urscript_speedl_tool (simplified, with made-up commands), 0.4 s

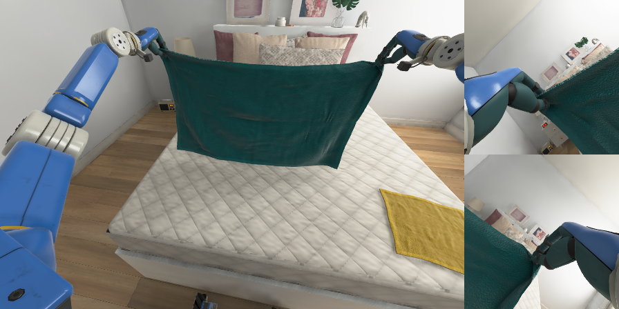R 506 141 646, 1 69 72, 1 -72 69, 0, tips 13 39 124, 21 47 124, 2 50 125. L -266 144 766, 22 69 69, -20 72 -66, 0, tips 14 -41 125, 22 -49 125, 4 -48 126. Base. Head 9 41. Camera 665, 0 66 75, 100 0 0

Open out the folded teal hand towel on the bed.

right: speedl(in_tool([-0.003, -0.156, 0.110, 0.18, 0.00, -0.01]), a=5)
right: rq_move(255)
right: set_thumb([0.000, 0.000, 0.000])
right: set_index([0.000, 0.000, 0.000])
right: set_middle([0.000, 0.000, 0.000])
left: speedl(in_tool([-0.004, 0.157, 0.109, -0.17, 0.00, -0.02]), a=5)
left: rq_move(255)
left: set_thumb([0.000, 0.000, 0.000])
left: set_index([0.000, 0.000, 0.000])
left: set_middle([0.000, 0.000, 0.000])
set_base([0.000, 0.000, 0.000])
set_head([0.00, 0.00])
